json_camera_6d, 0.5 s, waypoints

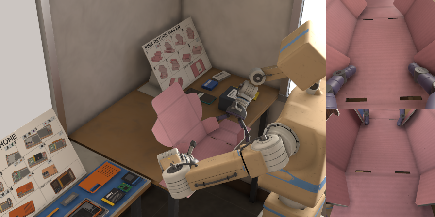R 272 116 2138, -47 86 -22, -82 -33 48, 126, tips 0 -102 126, 0 103 128. L 148 217 2006, 47 8 88, 82 33 -47, 87, tips 0 54 146, 0 -49 147. Base. Camera 2135, 0 -82 -57
{"right": {"position": [0.272, 0.116, 2.138], "rotation": [-0.337, -0.400, -0.852, -0.817, -0.327, 0.476], "gripper": 0.126, "thumb": [0.000, -0.102, 0.126], "index": [0.000, 0.103, 0.128]}, "left": {"position": [0.148, 0.217, 2.006], "rotation": [0.324, -0.942, -0.090, 0.822, 0.327, -0.467], "gripper": 0.087, "thumb": [0.000, 0.054, 0.146], "index": [0.000, -0.049, 0.147]}, "base": [0.000, 0.000, 0.000]}

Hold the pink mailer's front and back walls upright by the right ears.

{"right": {"position": [0.242, 0.134, 2.115], "rotation": [-0.333, -0.401, -0.853, -0.823, -0.318, 0.471], "gripper": 0.126, "thumb": [0.000, -0.102, 0.126], "index": [0.000, 0.103, 0.128]}, "left": {"position": [0.149, 0.224, 2.011], "rotation": [0.324, -0.943, -0.079, 0.824, 0.322, -0.467], "gripper": 0.093, "thumb": [0.000, 0.055, 0.146], "index": [0.000, -0.054, 0.147]}, "base": [0.000, 0.000, -0.001]}
